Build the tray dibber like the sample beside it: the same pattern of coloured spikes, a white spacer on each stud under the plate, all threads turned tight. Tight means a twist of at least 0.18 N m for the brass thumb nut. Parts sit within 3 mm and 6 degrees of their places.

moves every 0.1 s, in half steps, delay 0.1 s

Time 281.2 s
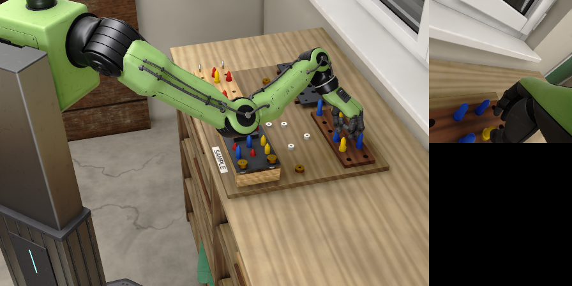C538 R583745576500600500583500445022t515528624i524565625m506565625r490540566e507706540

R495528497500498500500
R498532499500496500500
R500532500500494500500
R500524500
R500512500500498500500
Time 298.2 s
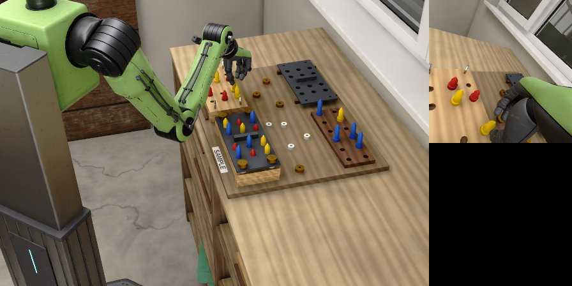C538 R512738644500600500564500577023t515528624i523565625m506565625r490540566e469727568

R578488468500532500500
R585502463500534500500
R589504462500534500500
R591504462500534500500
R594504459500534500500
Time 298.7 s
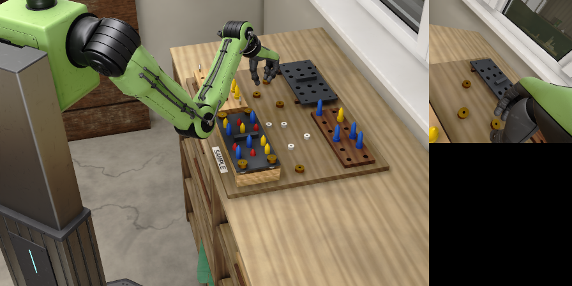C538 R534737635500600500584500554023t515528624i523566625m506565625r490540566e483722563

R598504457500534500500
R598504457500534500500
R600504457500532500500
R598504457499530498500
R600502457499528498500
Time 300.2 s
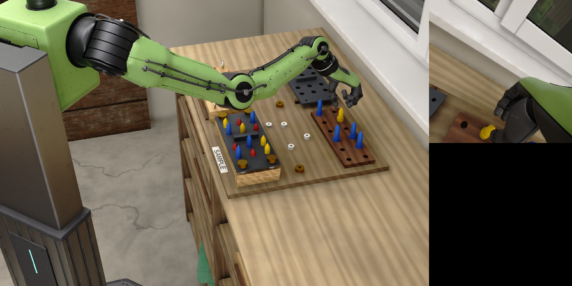C538 R587744612500600500600500509023t515528624i523566625m506565625r490540566e506700562

hold
hold
R498508501
R498518499500498500500
R498528499
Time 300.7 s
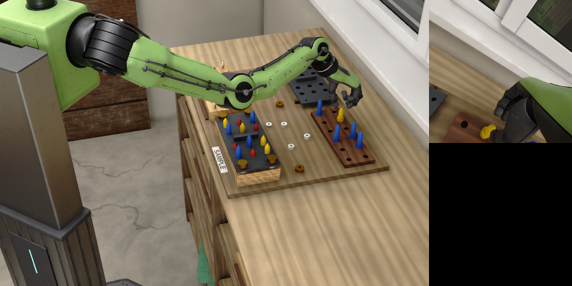C538 R587746612500600500600500509023t515528624i523566625m506565625r490540566e506701562

R500532500500496500500
R500532500
R498524501500498500500
R498512501
hold
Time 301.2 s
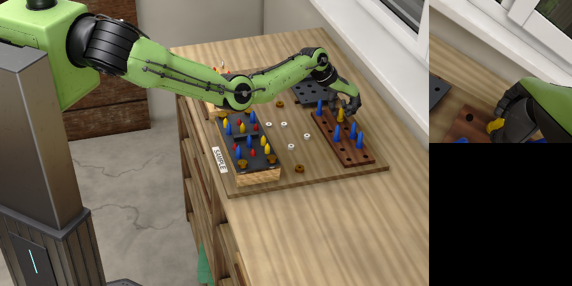C538 R587753612500600500599500511023t515528624i523566625m506565625r490540566e505701563

R500500500
hold
Rt500504500i500497500m500497500
Rt500505500i500496500m500496500
Rt500505500m500496500
Rt500504500i500496500m500496500
Rt500504500i500496500m500496500
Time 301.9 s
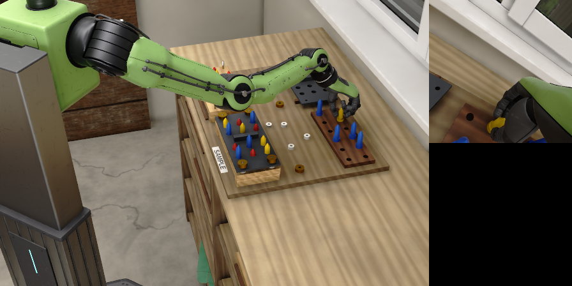C538 R587753612500600500599500511014t515532624i523562625m506561625r490540566e505701563

Rt500504500i500496500m500496500
Rt500504500i500496500m500495500
Rt500499500i501500500m500495500
Rt500503499i500499500m500499500
Rt501506498i500499499m500500499r500500498
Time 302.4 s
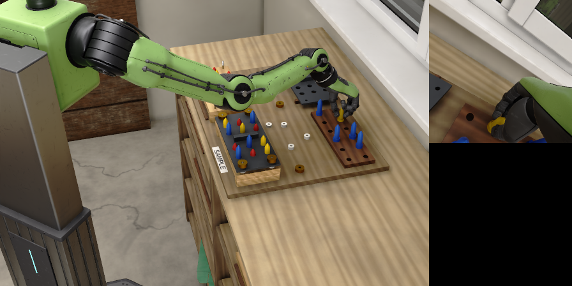C538 R587753612500600500599500511009t515533625i524558625m507556626r490540566e505701563

R500498500t501508498i499497499m500500499r500500497
R500480500500502500500m500498499
R500458500500504500500t500505499r500500497
R498434501500506500500r500501498
R491420505r500501498
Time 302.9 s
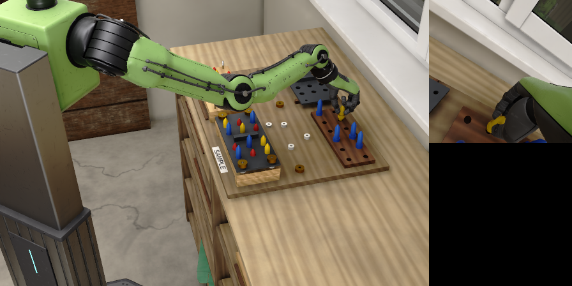C538 R587745612500600500600500509007t515536625i524558625m507557625r490541562e506701562

R468422518500500500500
R440440531500494500500
R419466544500486500500
R408486549500478500500
R405494552498474501500
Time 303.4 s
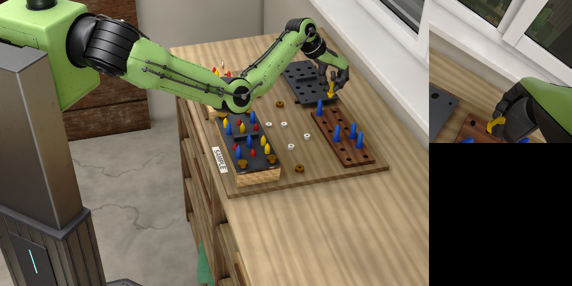C538 R571731621501600500598499517007t515535625i524558625m507557625r490541561e501706562

R405496552501472502500
R405496552501470502500
R405496552500468500500
R405496552500466500500
R407496552501464502500
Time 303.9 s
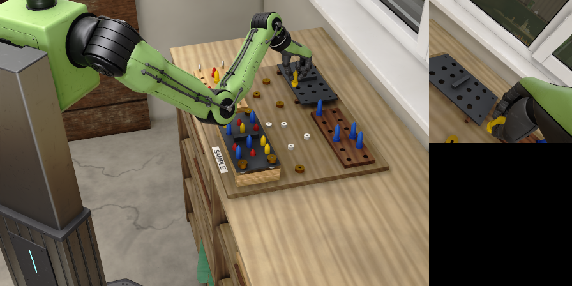C538 R546730634501600500589499545007t515535625i524558625m507557625r490541561e490715566

R409496551499466502500
R411494550501466502500
R412494548500464500500
R414496547500464500500
R416496547500466500500
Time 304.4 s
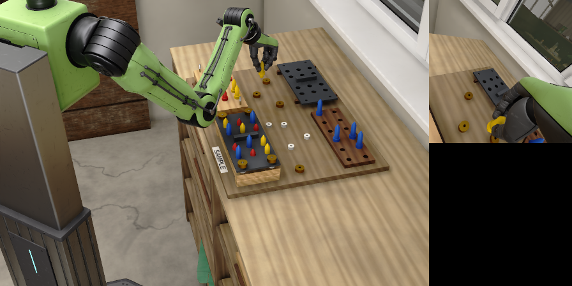C538 R525729645501600500572500569007t515535625i524558625m507557625r490541561e477720574

R415496545501466502500
R415496545500466500500
R415496545500464500500
R417496544500466500500i500498500m499497499
R417494544501466502500
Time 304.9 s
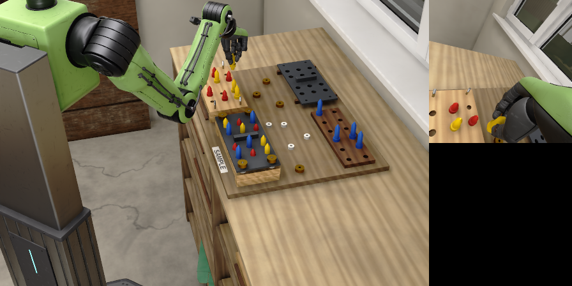C538 R500728658501600500544499590007t515535625i524558625m507557625r490541561e463721583

R417498544498466501500
R419506544500466500500
R437534534500474500500
R458562521500486500500
R480566508
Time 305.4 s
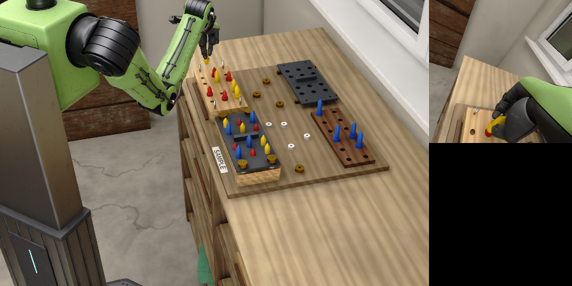C538 R484732667501600500520500598007t515536625i524558626m506557626r490541561e451720587

R492554502
R498530499
hold
R500500500
hold
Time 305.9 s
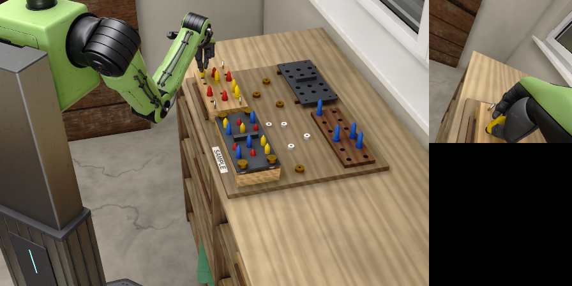C538 R482741668500600500520500598007t515536625i524558626m506557626r490541561e449723585

hold
R501508502
R501516502t499504499m500497498
R500520500
R500518500
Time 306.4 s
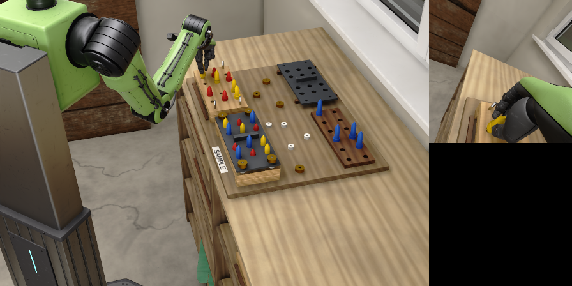C538 R482744668500600500520500598007t515535625i524558626m506557625r490541561e449723584

R500512500
hold
hold
Rt500502499m500499499
Rt500501500i500500501m500500501
Rt500499500i500502500m500502500
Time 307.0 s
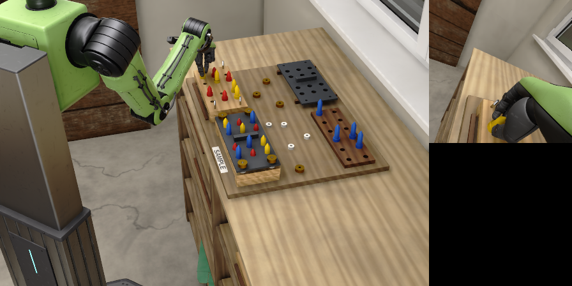C538 R482746668501600500520500598007t514535625i524558626m506557625r490541561e449723584

Rt500497500i500503500m500503500
Rt500496500i500505500m500504500
Rt500494500i500507500m500507500r500500501
Rr500499503
Ri500503499r500499504
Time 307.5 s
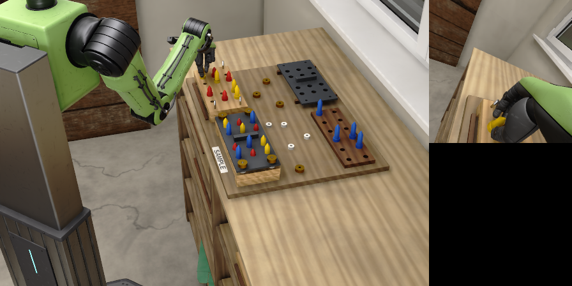C538 R482746668500600500520500598019t514530625i524564626m506563625r490541561e449723584

Rr500499504
Rt501500500
R500488500
R500466500
R513452494500504500500
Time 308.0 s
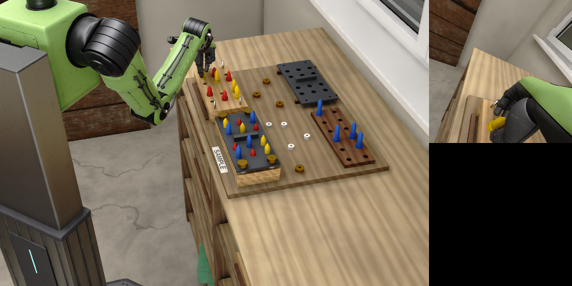C538 R482743668500600500520500598023t515528625i524566625m506565625r490540566e449723585

R536452482500514500500
R560466469500524500500
R574486461500530500500
R581498458500534500500i500499500
R583502458498534501500
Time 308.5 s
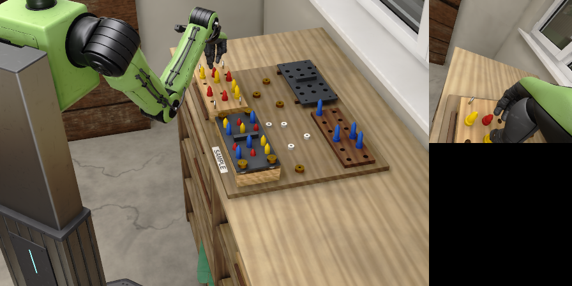C538 R498736660500600500541500591022t515528625i524566625m506565625r490540566e460723581

R581502458500534500500
R583502456500534500500
R583502456500534500500
R585500455500534500500
R585502455499534498500
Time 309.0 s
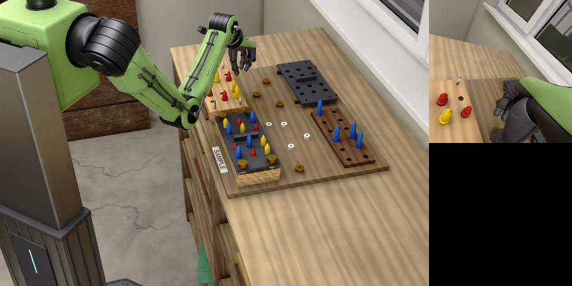C538 R517736650500600500565500576022t515528625i524565625m506565625r490540566e474722573

R585502455499532498500
R586502455499534498500
R588500454500534500500
R590500451500534500500
R592500451499534498500
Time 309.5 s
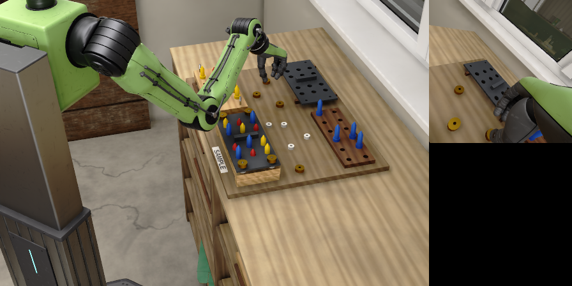C538 R540736638500600500585500552022t515528625i524565625m506565625r490540566e487718566

R592502451499532498500
R592502451500530500500
R590502451500530500500
R586502453499526498500
R567510460499518498500
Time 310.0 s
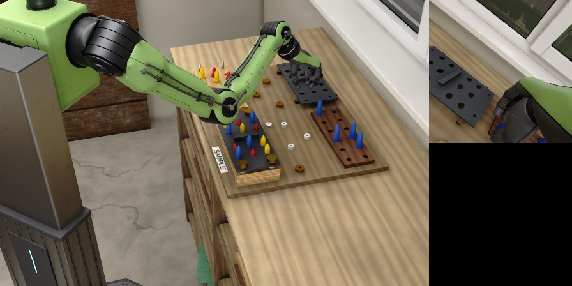C538 R565737626500600500597500525022t515528625i524565625m506565625r490540566e498709563

R539526476499510498500
R515528489
R505514496
hold
R499500498500500500500
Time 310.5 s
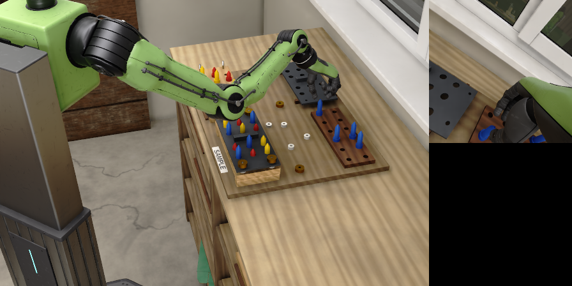C538 R572742621500600500598500519022t515528625i524565625m506565625r490540566e500708562

hold
hold
R498508501
R498518499
R498528499500498500500
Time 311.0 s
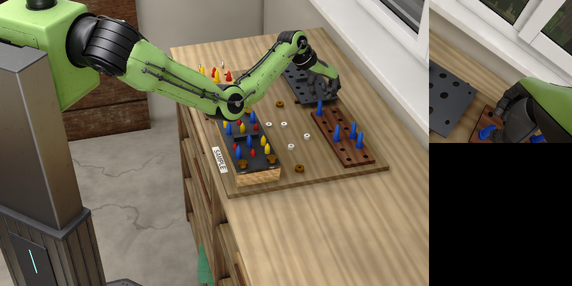C538 R572744621500600500598500519022t515528625i524565625m506565625r490540566e499709561

R498532501
R498530501500498500500
R498522501500498500500
R500512500
hold
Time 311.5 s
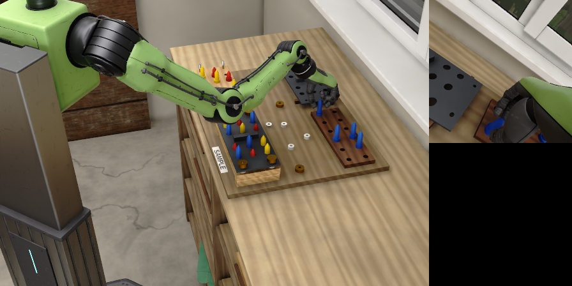C538 R572750621500600500598500521022t515528625i524565625m506565625r490540566e498710561

R500500500
hold
Rt500505499i500496500m500497500
Rt500506499m500496500
Rt500506500i500495500m500496500
Ri500495500m500496500
Rt500503500i500495500m500496500
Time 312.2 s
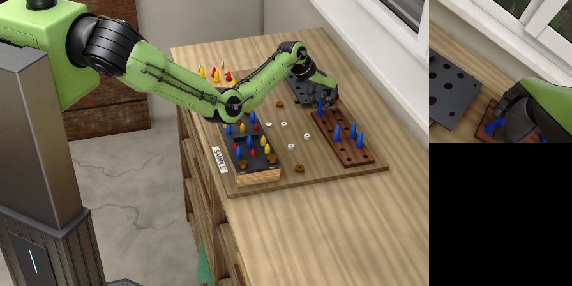C538 R572750621500600500598500521012t515534624i524560625m506561625r490540566e498710561

Rt500504500i500495500m500496500
Rt500501500i500498500m500496500
Ri499500500m500495500
Rt500503499i499498499m501500500
Rt500507498i499496499m500500499r500500499
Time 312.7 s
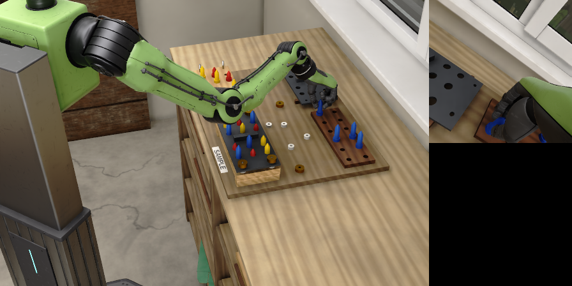C538 R572750621500600500598500521008t515534625i524557626m506556626r490540566e498710561

R500498500r500500497
R498482501m500499499
R494462502500502500500t501505499m500498499r500500497
R474454504500500500500r500501498
R446454508500496500500
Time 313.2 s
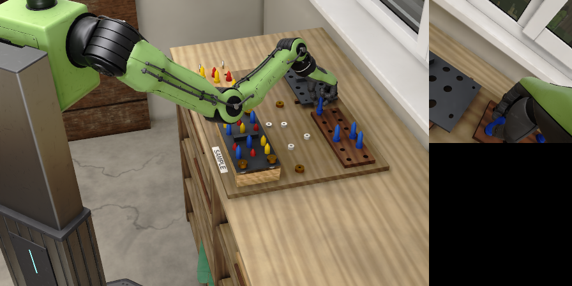C538 R570744621500600500598500520007t514535625i524557626m506558625r490540562e498710560

R419464510500490500500
R404472513500484500500
R398478515498480501500
R396480517499476502500
R396480517501474502500
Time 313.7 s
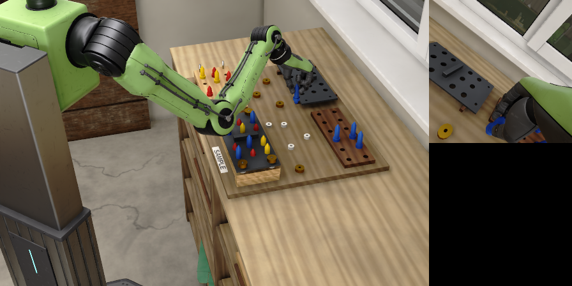C538 R546736624500600500594500535007t514535625i524557626m506558625r490541561e490719557

R396480517500472500500
R396480517498468501500
R396480517498466501500
R400480516501466502500
R404482515501466502500
